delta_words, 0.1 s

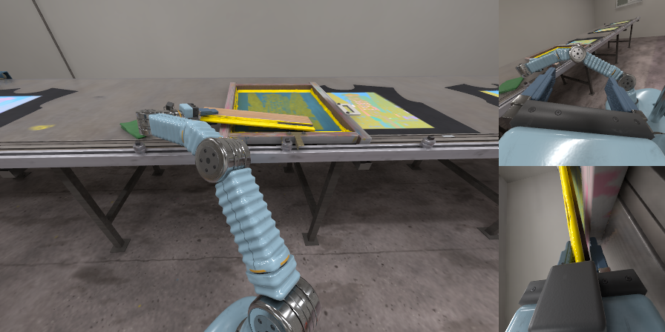R -135 307 691, 77 19 60, -17 98 -8, 31. L -329 188 81, 76 7 64, 58 38 -73, 94. Camera 363, 0 62 79, 100 0 0

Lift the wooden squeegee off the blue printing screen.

R up 7 tipaway 1 cw 1 close 31 L right 0 tipaway 0
